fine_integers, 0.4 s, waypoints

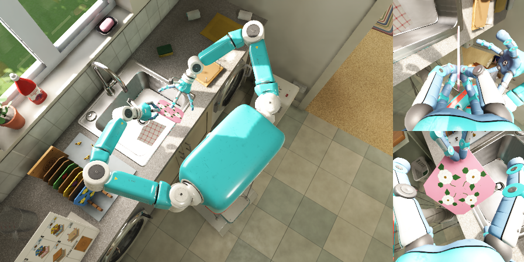R 409 -51 246, -1 72 -69, 42 -62 -66, 126, tips 0 -92 110, 93 0 110, 0 91 111, -92 0 110. L 437 47 255, -9 -69 -72, 70 -56 44, 3, tips 0 8 122, 8 0 123, 0 -8 123, -8 0 122. Base. Camera -115 295 1438, 26 -24 -93, -72 -69 -3
40924,-5133,24581,-22852,-5034,-2072,12610,0,-9234,10956,9333,0,10992,0,9052,11141,-9243,0,11034,43692,4669,25519,22613,8862,-4769,301,0,825,12202,813,0,12251,0,-816,12258,-840,0,12223,0,0,0

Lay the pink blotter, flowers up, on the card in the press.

40987,-3803,23334,-22856,-5036,-2075,12610,0,-9239,10951,9342,0,10951,0,9249,10979,-9345,0,10966,43727,4740,25574,22625,8846,-4768,0,0,-670,11231,-1419,0,10708,0,1531,10584,1318,0,10682,0,0,1
